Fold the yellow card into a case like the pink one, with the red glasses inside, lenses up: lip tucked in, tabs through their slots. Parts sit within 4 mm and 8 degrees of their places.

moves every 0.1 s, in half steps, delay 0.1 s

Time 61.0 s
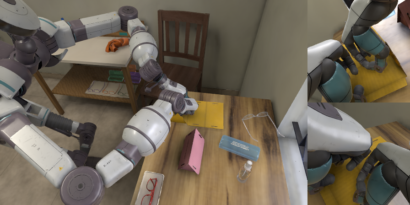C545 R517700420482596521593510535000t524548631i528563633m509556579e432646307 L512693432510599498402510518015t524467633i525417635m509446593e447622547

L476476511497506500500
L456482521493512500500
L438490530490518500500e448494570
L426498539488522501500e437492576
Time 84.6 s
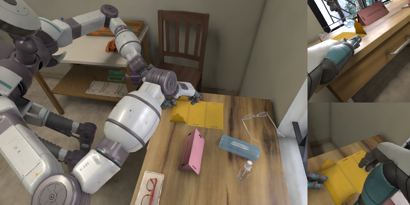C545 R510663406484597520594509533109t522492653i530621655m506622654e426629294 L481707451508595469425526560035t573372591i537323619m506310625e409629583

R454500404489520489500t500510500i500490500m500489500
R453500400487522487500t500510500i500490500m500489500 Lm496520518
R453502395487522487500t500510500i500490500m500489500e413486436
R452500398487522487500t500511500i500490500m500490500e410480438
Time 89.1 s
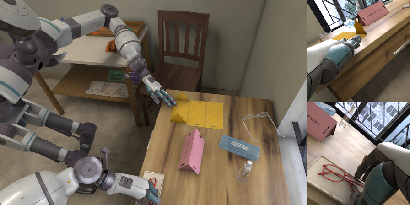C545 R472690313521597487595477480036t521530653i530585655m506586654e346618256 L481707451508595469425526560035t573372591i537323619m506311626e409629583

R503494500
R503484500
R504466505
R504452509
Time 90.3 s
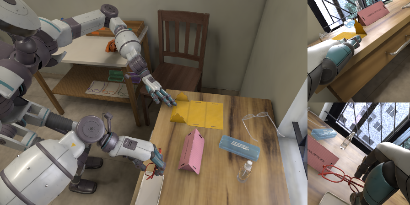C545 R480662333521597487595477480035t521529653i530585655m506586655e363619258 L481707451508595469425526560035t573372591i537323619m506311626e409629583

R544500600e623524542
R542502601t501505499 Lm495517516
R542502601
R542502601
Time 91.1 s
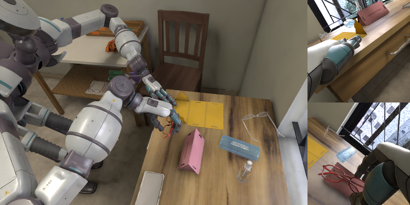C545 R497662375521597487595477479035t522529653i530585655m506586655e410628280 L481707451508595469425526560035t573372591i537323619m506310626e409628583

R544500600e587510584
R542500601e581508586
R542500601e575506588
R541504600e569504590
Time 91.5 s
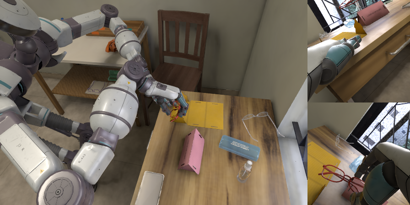C545 R505662396520597487595477480035t522529653i530585655m506586655e429630298 L481707451508595469425526560035t573372591i537323619m506310626e409629583

R538510592e558506582
R530522578502500499500e544512574
R520540555e525522549
R508554534e510528530
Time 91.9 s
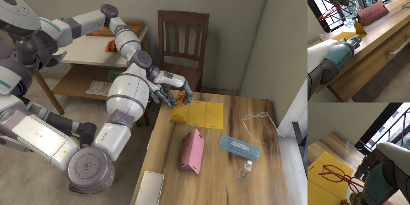C545 R512664414520597487595477479035t522529653i530585655m506586655e441632315 L481707451508595469425526560035t573372591i537323619m506310626e409629583

R501564517e500532513
R497564512e496532508
R496552508
R498534504500500500500 Lm496518516
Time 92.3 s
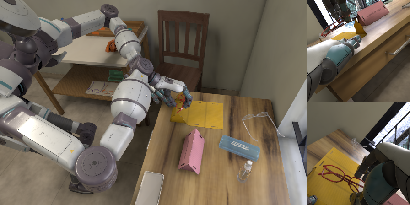C545 R512677418521597487595477479035t522529653i530585655m506586655e442638319 L481707451508595469425526560035t573372591i537323619m506310626e409629583

R501518502
hold
hold
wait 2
R500510500
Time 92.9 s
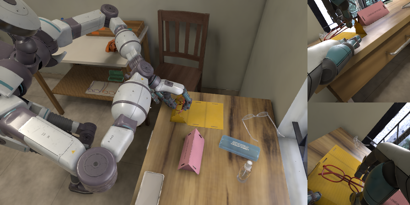C545 R512680418521597487595477479035t522529653i530585655m506586655e442641320 L481707451508595469425526560035t573372591i537323619m506311626e409629583

R498520501502498499500
R497532500504498499500
R497538500504496499500e489516489
R497536500 Lm496517516
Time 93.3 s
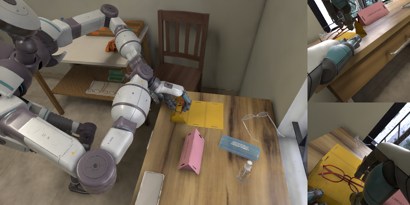C545 R511683418522597488595476480035t522529653i530585655m506586655e440643319 L481707451508595469425526560035t573372591i537323619m506311626e409629583

R498526501502498499500
R498520501
R500518500
R500514500
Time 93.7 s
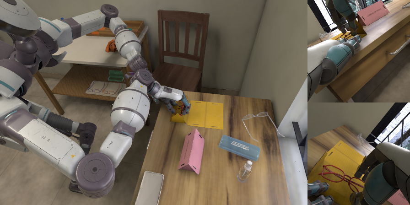C545 R510689418522597490595476481035t522529653i530585655m506586655e439645317 L481707451508595469425526560035t573372591i537323619m506310625e409629583

R500510500
hold
Rt500504500i499497499m500498499
R503502500t500501500i500499500m500499500
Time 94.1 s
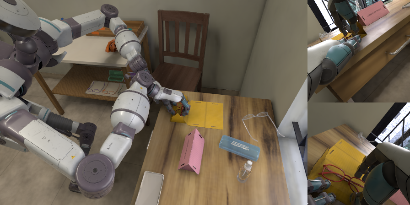C545 R510691418522597490595476481035t522529653i530585655m506586655e438647317 L481707451508595469425526560035t573372591i537323619m506310625e409629583

Rt500500499i500501500m500501500 Lm495517517
R503502500t500500499
R503502500t500499500i500501500m500501500
Ri500501500m500502500
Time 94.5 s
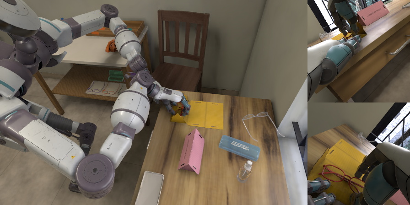C545 R510691418522597490595476481038t522528653i530586655m506587655e438647317 L481707451508595469425526560035t573372591i537323619m506310626e409629583

Rt500497500i500503500m500503500 Lm495516515
Rt500496500i500506500m500505500
Rt500497500
Rt500499500 Lm496517516
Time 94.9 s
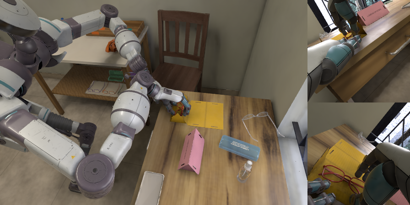C545 R510691418522597490595476481044t521525653i530589655m506590655e438647317 L481707451508595469425526560035t573372591i537323619m506310626e409629583

Ri500501499
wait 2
Lm495517515
hold
R503500500
R501490502
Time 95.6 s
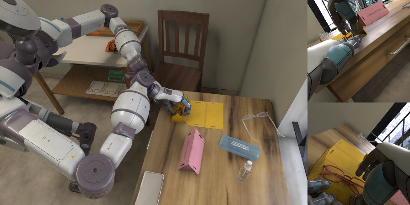C545 R510691418522597490595476481048t521524653i530592654m506592655e438647317 L481707451508595469425526560035t573372591i537323619m506310625e409629583

R503476500t500501500i500499500m500498499
R513460497t500505500i500496500m500494499e507474500
R528454494t500508500i500492500m500491500e510466500 Lm496517516
R559458488499498506500t500510500i500490500m500490500e512466503
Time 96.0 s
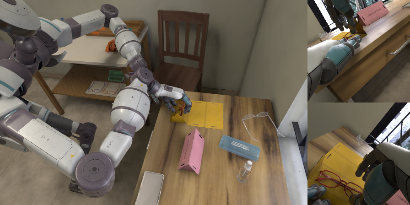C545 R512685418523597490595476481041t521527653i530589654m506588654e439644317 L481707451508595469425526560035t573372591i537323619m506311625e409629583

R585474483501496512500t500509500i500490500m500496500e513474507
R602490482504494522500t500502500i500496500m500496500e516478518
R603506484509492531500t500502500i500497500m500497500e519480525
R605514485510490536500t500499500i499500500m500501500e525480539
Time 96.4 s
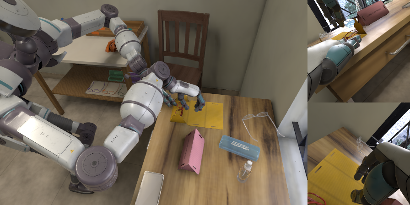C545 R528680415511599492598488483024t522535653i530580654m506580654e442638319 L481707451508595469425526560035t573372591i537323619m506310625e409629583

R605516485510488536500t500503500i500497500m500500499e529482551
R604516488508488534500t500501500i500499500m500499500e534484567 Lm495517517
R601518488508490534500m500499500e538482582
R593518489508490530500m500501500
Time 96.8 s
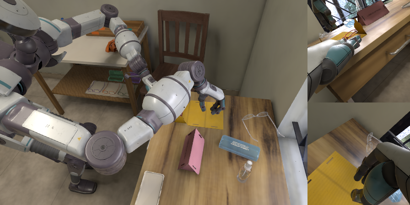C545 R548683412485599498598515491021t522537653i530578654m506579654e448634330 L481707451508595469425526560035t573372591i537323619m506310625e409629583

R583518490507492525500m500501500
R565526493506494521500t500504499i500498499m500499500 Lm495516516
R542536496503496513500i500497499 Lm495516515
R522542499 Lm495517516
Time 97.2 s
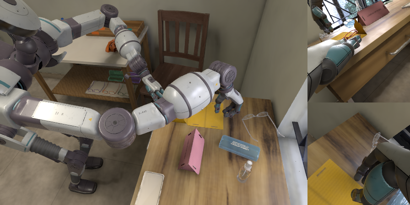C545 R562687410466594502594534497019t522538653i530577654m506579654e455630350 L481707451508595469425526560035t573372591i537323619m506310626e409629583

R509532498500498500500i500499500
R504518499 Lm495516515
hold
Rt500497501i500503501
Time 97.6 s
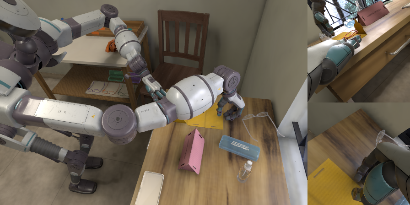C545 R564692410466594501594534498016t522540652i530575654m506579654e456632356 L481707451508595469425526560035t573372591i537323619m506310626e409629583

Rt500498501i500502501
Rt500502500i500499500m500499500
Rt500499500i500501500
R503504500
R503506500
hold
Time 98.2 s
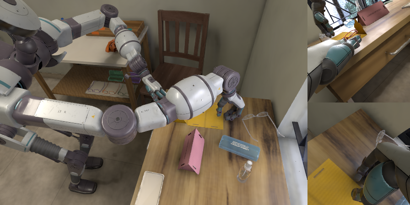C545 R564692410466594501594534498019t522538653i530578654m506578654e456632356 L481707451508595469425526560035t573372591i537323619m506310626e409629583

R500506500
R500506500 Lm496517515
R502506499
R503506500
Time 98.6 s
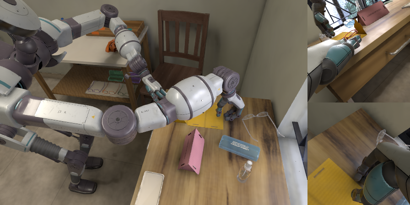C545 R564693410466594501594534498020t521538653i530578654m506578654e456633356 L481707451508595469425526560035t573372591i537323619m506310626e409629583

hold
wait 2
Lm496517516
R503506500
hold
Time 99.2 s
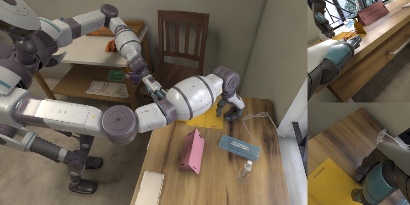C545 R564693410466594501594534498020t521538653i530578654m506578654e456633356 L481707451508595469425526560035t573372591i537323619m506310625e409629583

Ri500501501
R500506500
hold
hold
Ri500502500 Lm496517517
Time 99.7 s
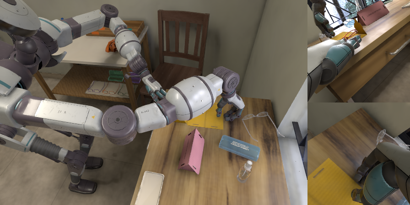C545 R564693410466594501594534498019t521538653i530577655m506578654e456633356 L481707451508595469425526560035t573372591i537323619m506310625e409629583

hold
hold
hold
R497506502i501502501 Lm496517516
R491504502
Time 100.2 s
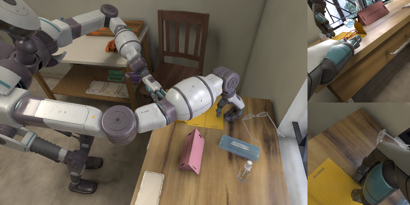C545 R564693410466594501594534498020t521538653i530578654m506578654e456633356 L481707451508595469425526560035t573372591i537323619m506310626e409629583

R487504503
R488506504 Lm496517516
R492502503
R495496504i500499500
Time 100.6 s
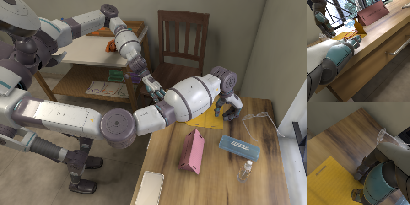C545 R562693410467594501594533498021t521538653i530581655m506578654e455634353 L481707451508595469425526560035t573372591i537323619m506311626e409629583

R495484504 Lm496517515
R495470504i499496499
R488454504i499495498
R478446507i500494498
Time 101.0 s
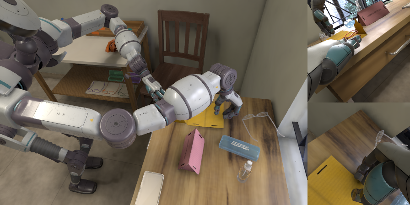C545 R561688410466594501594534498022t521538653i530583656m506578654e455633352 L481707451508595469425526560035t573372591i537323619m507311626e409629583

R466444511i500492498
R460452513i500490498e496480468 Lm495517515
R472472509i500490498 Lm495515514
Ri500499500
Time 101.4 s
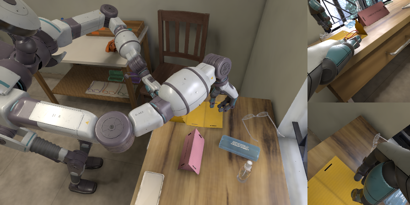C545 R554677412467594501594533498019t521538653i529576654m506578654e455629346 L481707452508595468425527560034t573372591i537323619m507312627e408629583

Ri500503501 Lm495514514
Lm495516514
R503502500498502501500t500497500i500505500m500503500 Lm495514514
R504506499500510500500 Lm495514513
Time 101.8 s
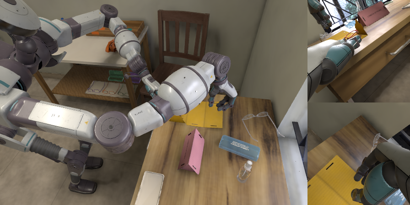C545 R553677412466594501594534498020t521538653i529578655m506578654e454628345 L481707452508594468425527560034t573372591i537323619m507312627e408629583

R506512498500518500500m500502501
R510520497501528502500t500497500i500503500m500503500 Lm495513513
R516526498501530502500m500503500
R526536498500522500500m500502500 Lm494513512
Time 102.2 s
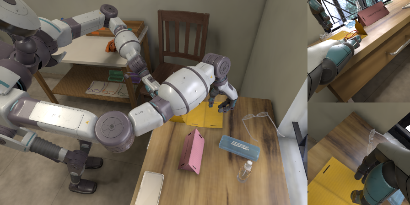C545 R555679412466594507592534484028t521534653i529582654m506582654e455629346 L481707452508595468425527560034t573372591i537323619m507311627e408629583

R536542495
R538550491498502501500 Lm494513512
R532554493 Lm494512512
R501544502501500504500 Lm494512511
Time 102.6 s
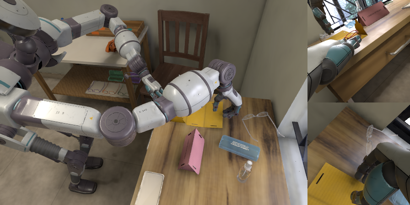C545 R561688411466594509591535478030t521533653i530583654m506583654e456631353 L481707452508595468425527560034t573372591i537323619m506312627e408629583

R469528509503500510500
R444512513504500515500e491512469
R431508518505500516500e490512464
R425506524504500515500i500494499m500491498e488516461 Lm494512511
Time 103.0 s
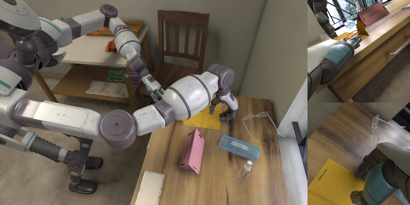C545 R554692412460591510588541478035t521533653i530587655m505589656e455634352 L481707452509594468425527560034t573372591i537323619m505313628e408629583

R433504521501500512500i500494499m500491498
R445504517i501493499m501490497 Lm496511511
R455502514502498506500t500497500i501496499m501494497
R469494512501498504500
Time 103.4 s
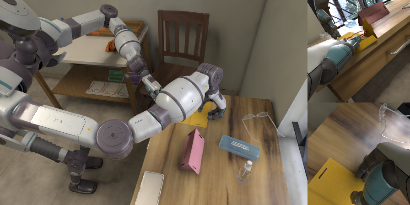C545 R542691415456589511586545478034t521532653i530587655m506588656e453637344 L481707452508595468425527560034t573372591i537322619m505312627e408629583

R476484511501498502500 Lm496509510
R477470510499498498500t500495501i500501500m500498497 Lm496509510
R473466508498498497500t500497500i501500500m500497497 Lm497510510
R467462510498498494500t500495500i500504500m500500497 Lm497510510
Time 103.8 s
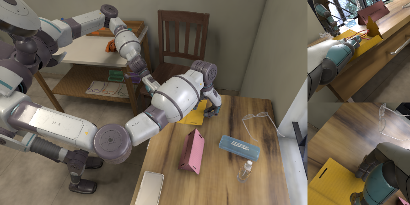C545 R537687417458590511587544478041t521528653i530588654m506590655e451638340 L481707452508595469424526560035t573372591i537322619m505310626e408629583

R459466512497498492500t500499500i501500500m500496497
R451470515497498490500t500496500i500502500m500497497e489490466 L499518498507500512500
R447476516497498490500
R441484518496498488500t501494500i501502500m500497497 L500518497
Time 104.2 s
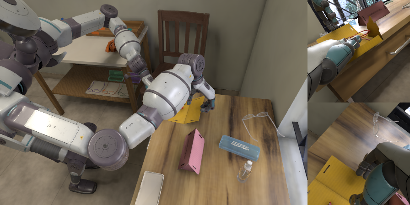C545 R530679418467594509591534477052t521524653i529595654m506597655e449635334 L481707452508595468424527560035t573372591i537322619m506311626e408629583

R438492517496498488500t501497500i501500500m500494497 Lm497509509
R433504518495498486500t500495500i501502500m501496497
R433514518493500485500m500494498e486510475 L500520497
R432528517493500485500t500494500i501505500m500497498e486510475
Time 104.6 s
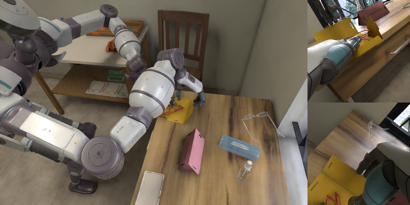C545 R520673422482598506595519476061t521519653i530599654m506601653e447635327 L481707452508595469424526560035t573372591i537322619m506311626e408629583

R435538514492500483500t500497500i500503501m500495499e487518483 Lm497509509
R443550511492500483500t500495500i500507501m500499500e487526487 L503520498
R450556508491500484500t500499500i499506502m500498501e488528491 L503520498
R461558505493500490500t500496500i499511501m500503501e492526496
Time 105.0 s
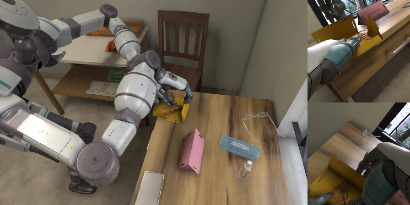C545 R509674425501600502597500476064t521514653i531599653m506600653e444637322 L480708452508595469424526560035t573372591i537322619m506310625e409629583

R473558501494502499500t501500500i499509501m500501501e494522499 L503520498
R486552495t500497500i499515501m500505501 L503522498m498510511
R496534498499502508500t500494500i499514500m500508501 Lm498511512
Rt500490500i500507500m500512501
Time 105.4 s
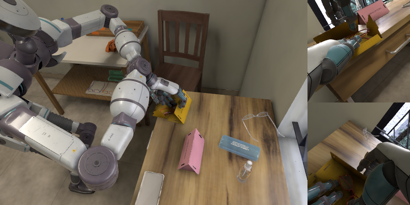C545 R503683425508600499597492476076t521511653i530611655m506604654e442641321 L481708451508595469424526560036t573372591i537322619m506308622e409629583

Rt500491500m500513500 Lm497513514
R500500500m500510500 Lm497514515
Rt500497500i500499500m500504500 L499520498
Rm500498500 Lm497515516
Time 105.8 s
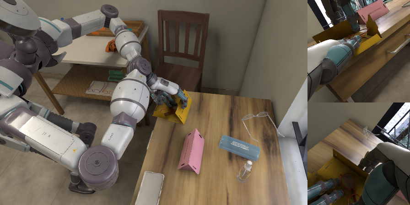C545 R502682426507600499597493476096t521502653i530616655m506619655e442641321 L481708451507595469424526560036t573372591i537322619m506308622e409629583

Lm497516516
Rm500497500
R500504500 Lm498517517
R497504502i500498500 Lm498517517
R494506502 Lm498518518
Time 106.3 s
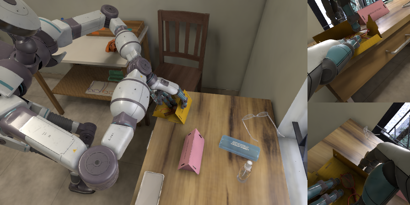C545 R502682426507600499597493476095t521500653i530616655m506616655e442641321 L481708451508595469424526560036t573372591i537322619m506308623e409630583

R494506502
R496506501 L496520501m497519518
Ri499499500 Lm497519519
hold
